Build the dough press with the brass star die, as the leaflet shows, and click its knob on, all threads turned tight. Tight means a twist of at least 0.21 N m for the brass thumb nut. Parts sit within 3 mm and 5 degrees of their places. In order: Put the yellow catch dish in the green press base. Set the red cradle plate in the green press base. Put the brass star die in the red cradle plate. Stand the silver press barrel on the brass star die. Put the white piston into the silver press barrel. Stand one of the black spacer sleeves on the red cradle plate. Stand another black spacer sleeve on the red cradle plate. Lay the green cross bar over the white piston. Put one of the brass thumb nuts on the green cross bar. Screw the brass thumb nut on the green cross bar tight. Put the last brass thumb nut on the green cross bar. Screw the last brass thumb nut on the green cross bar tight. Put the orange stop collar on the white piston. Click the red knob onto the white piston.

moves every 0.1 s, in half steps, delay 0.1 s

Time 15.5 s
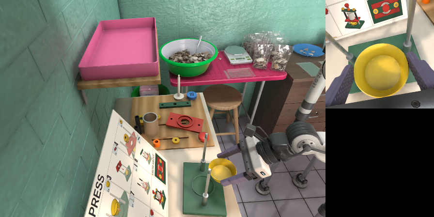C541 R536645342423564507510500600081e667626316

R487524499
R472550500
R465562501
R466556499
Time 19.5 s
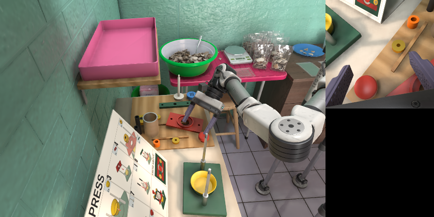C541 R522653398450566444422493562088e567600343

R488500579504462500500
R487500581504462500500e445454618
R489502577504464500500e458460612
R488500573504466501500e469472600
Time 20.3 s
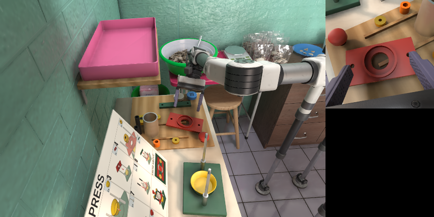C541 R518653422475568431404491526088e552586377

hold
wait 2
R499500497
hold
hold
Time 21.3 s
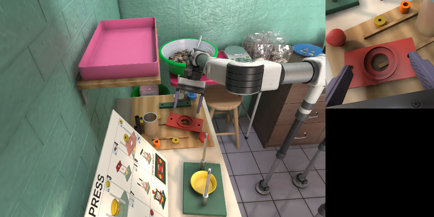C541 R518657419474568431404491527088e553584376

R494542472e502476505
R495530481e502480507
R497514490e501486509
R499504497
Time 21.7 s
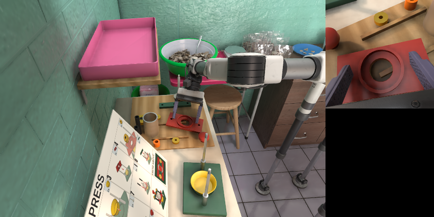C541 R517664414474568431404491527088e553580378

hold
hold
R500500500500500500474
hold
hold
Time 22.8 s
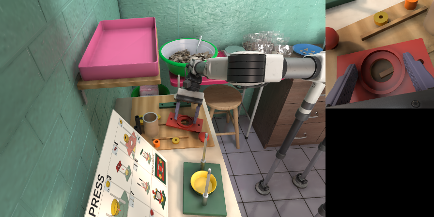C541 R516664414474568431404491527070e553580378

R496430499498524499500
R497408492498534499500
R500408485496536499500
R499414476496538499500e542430442
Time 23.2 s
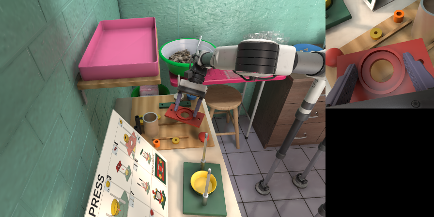C541 R516648413460568438412492547070e558566371

R499422470496540499500e545456423
R502430462496540499500e548484405
R504434458496538499500e553500398
R504436458496538499500e562502398
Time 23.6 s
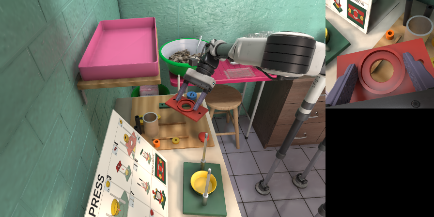C541 R516632406445567450429494570070e569560352

R504436458496540499500e572502399
R505436455496540499500e579516398
R508436454498538499500e585530400
R509444456498532499500e582524416
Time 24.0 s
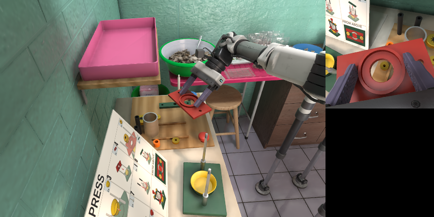C541 R517619396433567467452496588070e585564331

R509454456498528499500
R510466442497530497500
R515478424497534497500
R517488408498536499500
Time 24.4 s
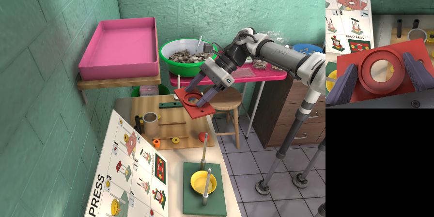C541 R520611384429567481473498596070e607567317

R518496400498538499500
R517502397498538499500e654550458
R516504401496534499500
R511504423496526499500
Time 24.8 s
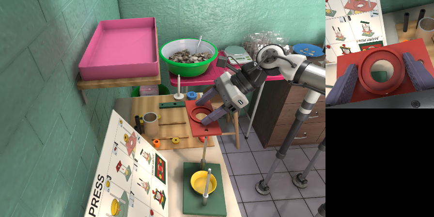C541 R523611363426567499499500600070e637577307

R508504447498518499500
R505504470498512499500
R502502484
R502500494500502500500
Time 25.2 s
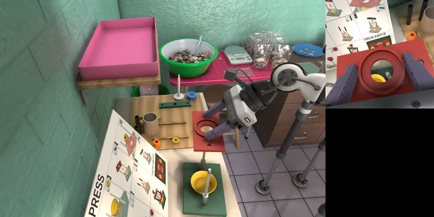C541 R524612355427568505508501600070e646581307

hold
R500498500
hold
hold
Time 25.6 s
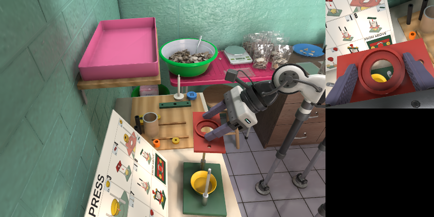C541 R524612355427568506508501600070e646581307

hold
R499504476
R497510454
R496514440
R495514447
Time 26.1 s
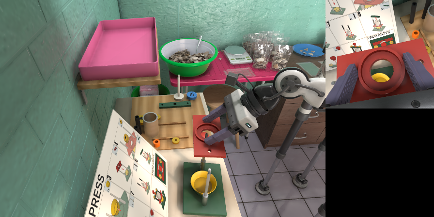C541 R524613349427568506508501600070e649584307

R497514464
R500512485
R501512496
R500510500
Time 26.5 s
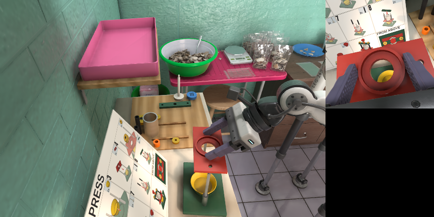C541 R523616343427568506508501600070e651586306

R500510500
R499510502
R500514500
R500516500
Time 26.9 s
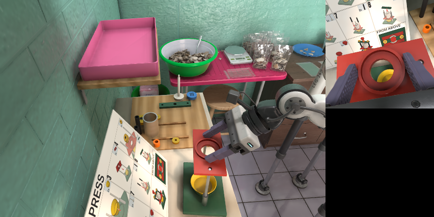C541 R523619343427568506508501600070e651588306

R501514503
hold
R500502500
R498500499
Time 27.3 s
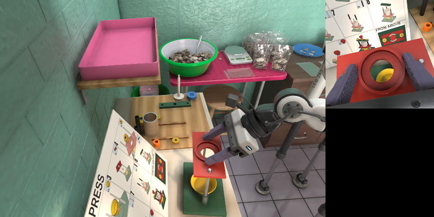C541 R523621343427568505508501600070e651589306

R499500497
R501498496
R503498499
R504500501
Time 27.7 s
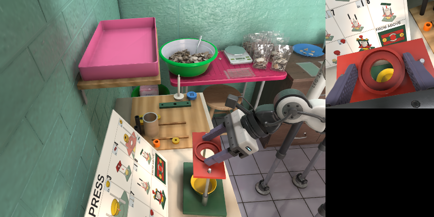C541 R523621342427568506508501600070e651589306

R501500503
R499500502
hold
R500500500
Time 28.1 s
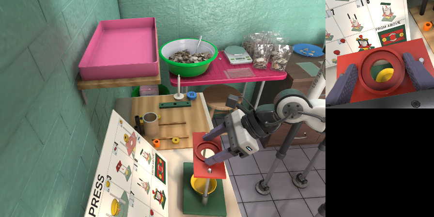C541 R523622343427568506508501600070e651589306

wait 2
R500500500
hold
R500504500
R500524500
R500548500
R500564500
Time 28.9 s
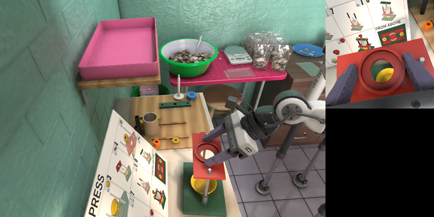C541 R523625343427568506508501600070e651592306

R501566498
R501566498
R500566500e501540503
R502560501e503534503
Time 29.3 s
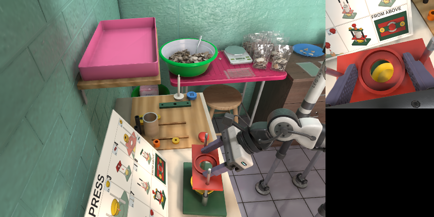C541 R523639343427568506508501600070e651601306

R502550501e506528502
R501534498
R500522500
R500512500
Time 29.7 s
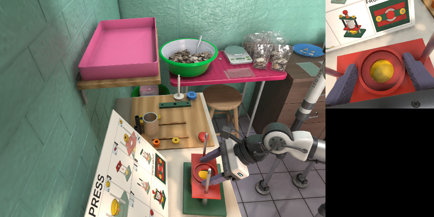C541 R523649343427568506508501600070e651606307

hold
R501500498500500500500
hold
R500502500500500500510
R500502500500500500505
hold
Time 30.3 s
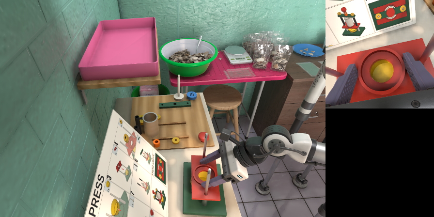C541 R523650343427568506509501600070e652607307

hold
R504496501
R517472500
R533444498
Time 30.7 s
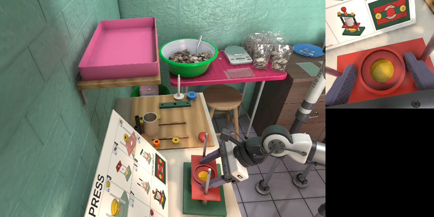C541 R524649343427568506509500600075e653605307

R541426499500498500500
R539418505500496500485
R530416516500496500500
R521418530500494500500e506442500
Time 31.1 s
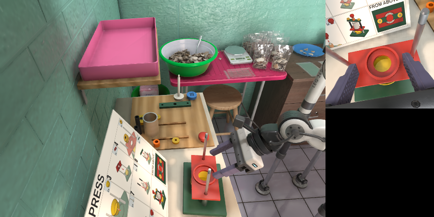C541 R532633343426568504506501600060e660595308

R502418548500492500500
R485420565499488502500
R465432577499486502500
R454446583499486502500
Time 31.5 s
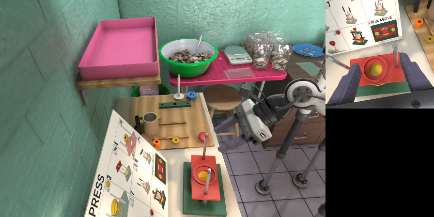C541 R532616354426567499499501600060e649583307

R448456587499484502500
R446466588499482502500
R442482591499480502500
R441496591499480502500
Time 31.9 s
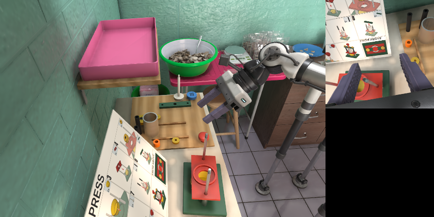C541 R521608372426567490488501599060e620572311

R441512591499478502500
R442526587501476503500
R445540584500476504500
R449550581499476504500
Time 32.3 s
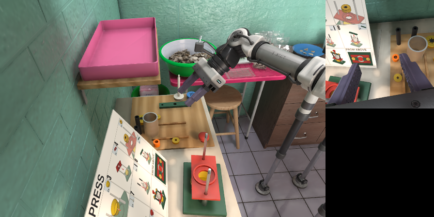C541 R508612391428566478471501596060e590568326

R450558577499476502500
R452564573499476502500
R451570569499476502500
R450572566499476502500
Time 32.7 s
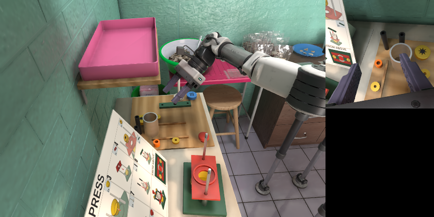C541 R498624406432564465455501589060e568573346

R447572563499478502500
R444574560501478503500
R440574554501480503500
R439574547499482502500
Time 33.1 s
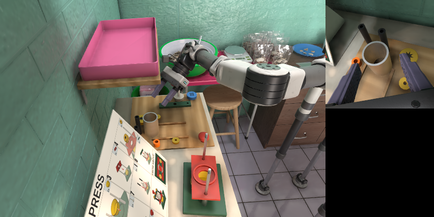C541 R486640419438563454440500580060e555585367

R439570536500486500500
R444560523502490501500
R464534509502494501500
R486512503
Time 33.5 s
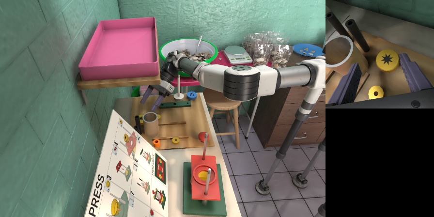C541 R475653426443563447433500574060e551594380

hold
hold
R489520489
R479538481
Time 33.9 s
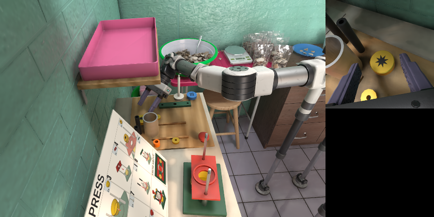C541 R474654426443563447432500574060e551595380

R475548475
R478540480
R484528485
R491514494
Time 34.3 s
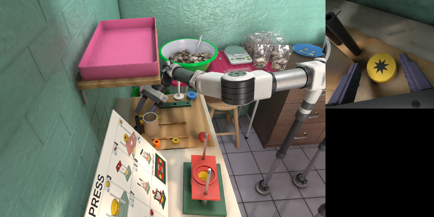C541 R469663422443563447432500574060e551599380

R497504497
R500502500
R500500500500500500480
hold
hold
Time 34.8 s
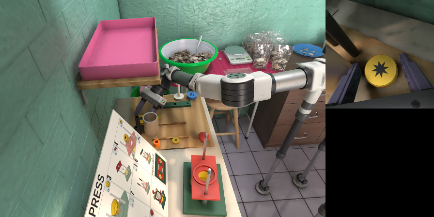C541 R468664421443563447432500574060e551600380

hold
hold
hold
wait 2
R502468501500506500500
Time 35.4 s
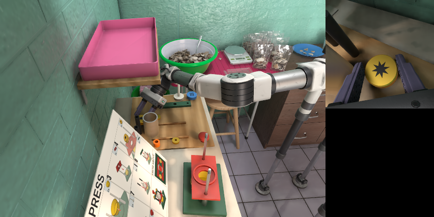C541 R468664421443563447432500574049e551600380

R502436501500512500500
R508412497499514502500
R520410493500514500500e511440455
R540412486500516500500e519436441
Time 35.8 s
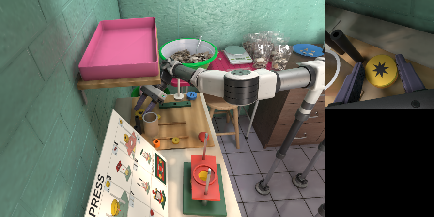C541 R470651421439563452439500579049e553590373

R558418478500518500500e529438427
R575432469500516500500e538444420
R580440461500514500500
R576450444498514499500
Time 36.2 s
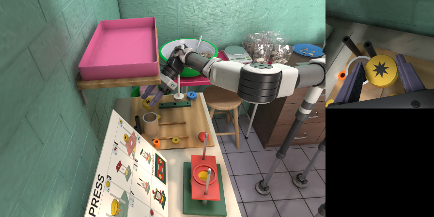C541 R482635416433563460449500586049e561578357

R564456426498514499500
R544466410500512500500
R526474401500510500500
R510484403500510500500
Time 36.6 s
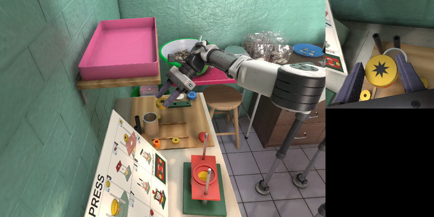C541 R494627400430563467457500590049e576571337

R502490408500508500500e571490435
R497492411500506500500e570490442
R496492408500506500500e570494448
R498492400499506502500e576500448
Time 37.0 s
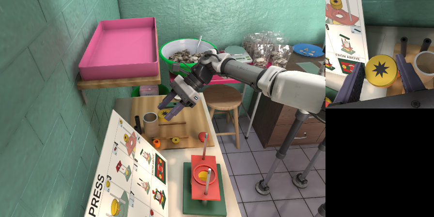C541 R494625381428563471463500593049e591570324

R503490394499506502500e584500450
R512486393500508500500e591494454
R519482398500508500500e591494461
R526482411500506500500e585492469
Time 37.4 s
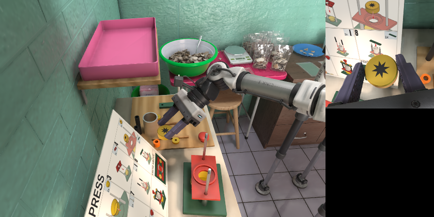C541 R496623359427563475468500595049e609569315

R532484429500504500500e578492477
R543488440500504500500e578492481
R555498447500504500500e582496483
R568524458499504502500e584510484
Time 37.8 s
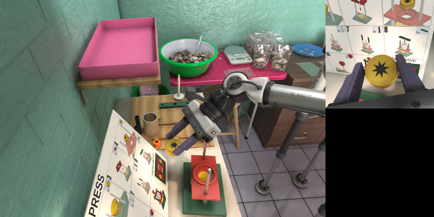C541 R503620344426563477471500596049e626568311

R573554473500504500500e578534481
R569574493500504500500e562550484
R558578506e545556485
R542566512
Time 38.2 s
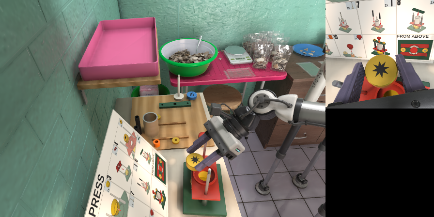C541 R518632340425563480474500597049e640577307

R528548511
R516530508
R509516504
R506504502500502500500
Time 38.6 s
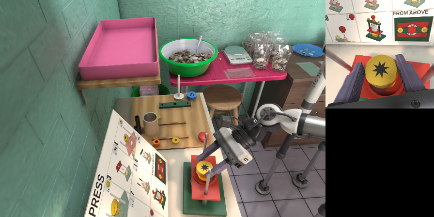C541 R523641342425563480474500597049e642584306

hold
hold
hold
R500506500
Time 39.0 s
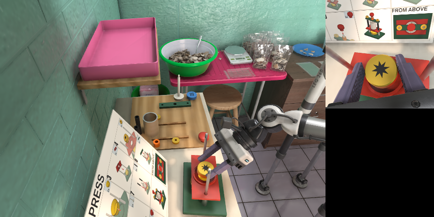C541 R523642342425563480475500597049e642583306

R499514502
R499514502
R500510500
R500508500
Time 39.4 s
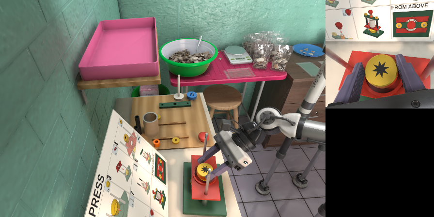C541 R523644342425563480475500597049e642586306

R500510500
R500512500e498504499
R502514501
R502510501
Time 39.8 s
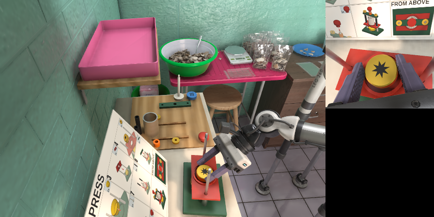C541 R523647342425563480475500597049e641588306

hold
hold
R501502498500500500511
hold
hold
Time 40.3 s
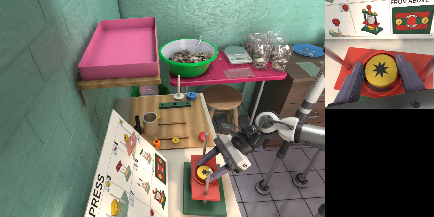C541 R523647342424562480475500597049e642588306

hold
hold
hold
R496482500
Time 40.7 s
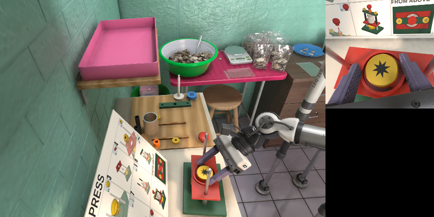C541 R523648342425563480475500597060e642588306

R487454499500502500500
R482430497501504498500e494430509
R480418496501506498500e497422512
R478414500500506500500e498420516
